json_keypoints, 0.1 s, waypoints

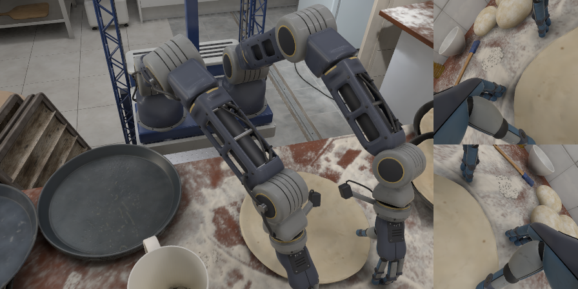R 838 55 904, -22 2 -98, 95 22 -21, 81, tips 13 -10 103, 18 89 104, 3 90 105, -11 90 102. L 827 221 904, -21 -5 -98, -97 8 21, 81, tips 13 10 103, 18 -89 104, 3 -89 105, -11 -90 102. Camera 1131 -180 1602, -70 17 -70, 23 97 0
{"right": {"points": [864.2, 52.2, 1020.9, 790.2, 43.8, 914.1, 886.2, 65.5, 893.3], "thumb": [12.5, -10.4, 103.3], "index": [17.7, 89.0, 104.3], "middle": [3.3, 89.6, 105.3], "ring": [-10.5, 89.9, 102.2]}, "left": {"points": [852.4, 227.0, 1020.6, 777.7, 225.2, 914.1, 875.7, 216.9, 893.0], "thumb": [12.6, 10.3, 103.3], "index": [17.7, -89.0, 104.3], "middle": [3.3, -89.5, 105.3], "ring": [-10.6, -90.1, 102.1]}}

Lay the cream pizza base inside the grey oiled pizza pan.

{"right": {"points": [863.9, 51.9, 1017.3, 790.4, 43.5, 910.3, 886.5, 65.2, 889.9], "thumb": [12.5, -10.3, 103.3]}, "left": {"points": [852.2, 226.3, 1019.9, 777.6, 224.6, 913.4, 875.6, 216.2, 892.3]}}
